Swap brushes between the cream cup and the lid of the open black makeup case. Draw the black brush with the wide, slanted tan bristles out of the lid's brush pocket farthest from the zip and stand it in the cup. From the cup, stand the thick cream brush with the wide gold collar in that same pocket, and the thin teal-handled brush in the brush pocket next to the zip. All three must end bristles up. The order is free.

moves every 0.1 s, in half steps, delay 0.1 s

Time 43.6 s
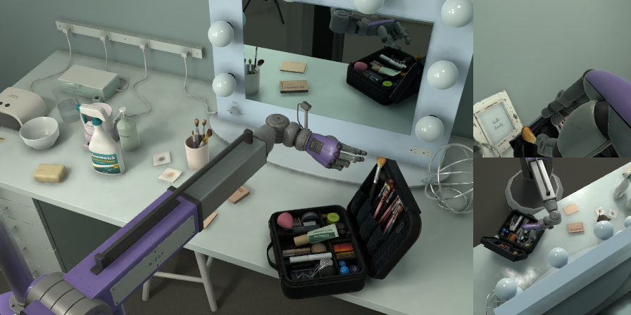C542 R569750530590542509525465410021t514530622i524566623m506566623r492531578l482532570e500738529

R531552481498506500500
R535538490
R538526496
R534516498
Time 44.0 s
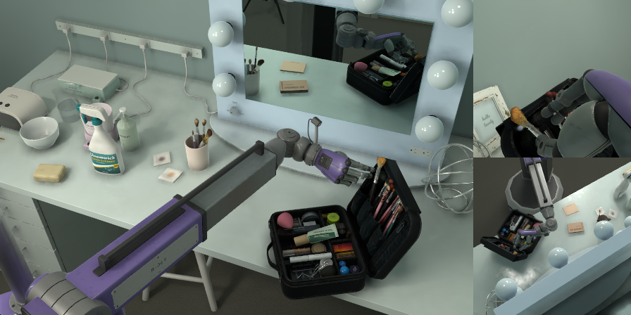C542 R576760527590542505522464409021t514529622i524566623m506566623r492531578l482532570e506749528

R526510498
R518506499
R510502498
R504500497
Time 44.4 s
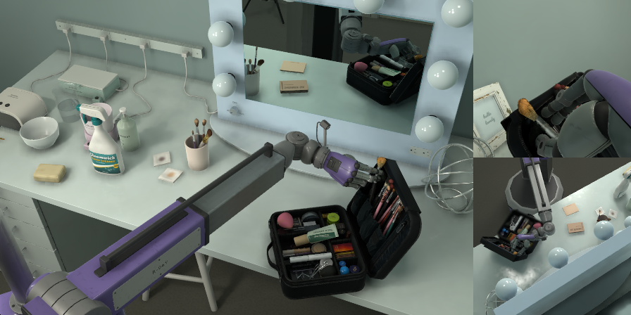C542 R581763527590543505522464409021t514529622i524566623m506566623r492531578l482532570e512751529

hold
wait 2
Rt501503500i500494499m500496500
Rt501505500i500492499m500495500
Rm500495500
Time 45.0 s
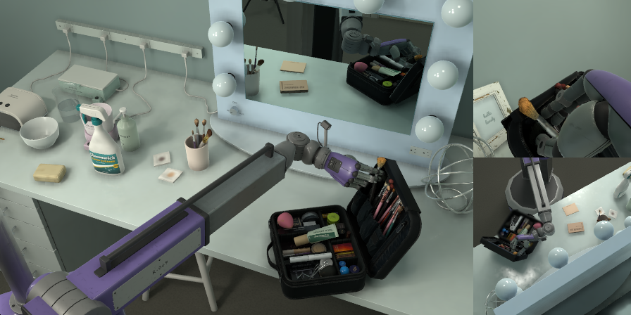C542 R582763527590543505522464409017t515531622i524563623m506564623r492531578l482532570e513752529

Rt500504500i500496499m500495500
Rt500504500m500496500
Rt500499500i499500500m500499500
Rt500504498i499497499m500498498r500500498l500500499
